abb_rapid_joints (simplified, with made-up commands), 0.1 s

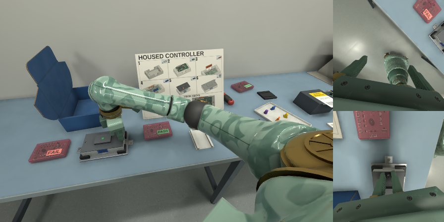R joints 69 22 -56 86 110 -137 -152, 546 -136 54, 0 -1 -100, -96 27 0, 16. L joints 126 52 -101 110 147 -115 96, 456 242 242, 0 0 -100, 0 -100 0, 110. Torso joints 274. Base. Head -39 41. Camera 158 -53 496, 58 -47 -66, -63 -78 0
T_ROB_R: MoveAbsJ [69.4,21.8,-55.8,85.8,109.9,-136.8,-152.3], v10, fine, tool0;
T_ROB_R: g_MoveTo 15.8;
T_ROB_L: MoveAbsJ [126.5,51.8,-100.9,110.4,146.6,-114.9,95.8], v10, fine, tool0;
T_ROB_L: g_MoveTo 110.0;
Set_torso [273.6];
Set_base [0.0,0.0,0.0];
Set_head [-39.0,41.5];

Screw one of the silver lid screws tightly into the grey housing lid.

T_ROB_R: MoveAbsJ [69.7,22.1,-56.2,86.3,110.5,-136.9,-151.3], v20, fine, tool0;
T_ROB_R: g_MoveTo 0.0;
T_ROB_L: MoveAbsJ [126.6,51.8,-100.9,110.5,146.7,-115.0,95.9], v10, fine, tool0;
Set_base [0.0,0.1,0.0];
Set_head [-38.9,41.5];
